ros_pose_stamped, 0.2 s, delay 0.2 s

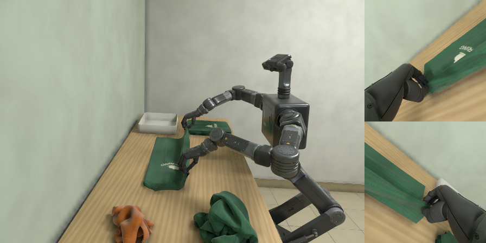R 536 -304 93, 18 0 -98, 98 0 18, 1, tips 16 45 121, 21 61 125, 4 61 124, -12 57 122, -28 58 109. L 520 306 92, 18 1 -98, -98 0 -18, 1, tips 15 -44 121, 18 -59 125, 4 -60 125, -13 -56 122, -28 -56 109. Base. Camera 515 1469 678, 3 -96 -29, -100 -5 5
right_pose: {position: {x: 0.5355, y: -0.3035, z: 0.0926}, orientation: {x: 0.704, y: 0.705, z: 0.063, w: 0.063}}
right_gripper: {position: 0.0009}
right_thumb: {thumb_x: 0.0163, thumb_y: 0.0452, thumb_z: 0.1213}
right_index: {index_x: 0.0212, index_y: 0.0614, index_z: 0.1250}
right_middle: {middle_x: 0.0042, middle_y: 0.0608, middle_z: 0.1244}
right_ring: {ring_x: -0.0124, ring_y: 0.0570, ring_z: 0.1217}
right_little: {little_x: -0.0278, little_y: 0.0582, little_z: 0.1091}
left_pose: {position: {x: 0.5198, y: 0.3061, z: 0.0920}, orientation: {x: -0.705, y: 0.703, z: -0.060, w: 0.065}}
left_gripper: {position: 0.0009}
left_thumb: {thumb_x: 0.0152, thumb_y: -0.0437, thumb_z: 0.1214}
left_index: {index_x: 0.0182, index_y: -0.0594, index_z: 0.1250}
left_middle: {middle_x: 0.0037, middle_y: -0.0598, middle_z: 0.1250}
left_ring: {ring_x: -0.0132, ring_y: -0.0556, ring_z: 0.1219}
left_little: {little_x: -0.0276, little_y: -0.0561, little_z: 0.1093}
base: {forward: 0.0000, left: 0.0000, turn_left: 0.000}

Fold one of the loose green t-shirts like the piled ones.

right_pose: {position: {x: 0.5123, y: -0.3037, z: 0.0613}, orientation: {x: 0.704, y: 0.705, z: 0.062, w: 0.062}}
right_gripper: {position: 0.0000}
right_thumb: {thumb_x: 0.0196, thumb_y: 0.0728, thumb_z: 0.1053}
right_index: {index_x: 0.0200, index_y: 0.0409, index_z: 0.1167}
right_middle: {middle_x: 0.0045, middle_y: 0.0521, middle_z: 0.1208}
right_ring: {ring_x: -0.0124, ring_y: 0.0569, ring_z: 0.1214}
right_little: {little_x: -0.0277, little_y: 0.0582, little_z: 0.1091}
left_pose: {position: {x: 0.4968, y: 0.3060, z: 0.0606}, orientation: {x: -0.705, y: 0.703, z: -0.059, w: 0.064}}
left_gripper: {position: 0.0000}
left_thumb: {thumb_x: 0.0196, thumb_y: -0.0723, thumb_z: 0.1052}
left_index: {index_x: 0.0199, index_y: -0.0391, index_z: 0.1166}
left_middle: {middle_x: 0.0045, middle_y: -0.0501, middle_z: 0.1205}
left_ring: {ring_x: -0.0129, ring_y: -0.0547, ring_z: 0.1216}
left_little: {little_x: -0.0275, little_y: -0.0565, little_z: 0.1093}
base: {forward: 0.0000, left: 0.0001, turn_left: 0.000}
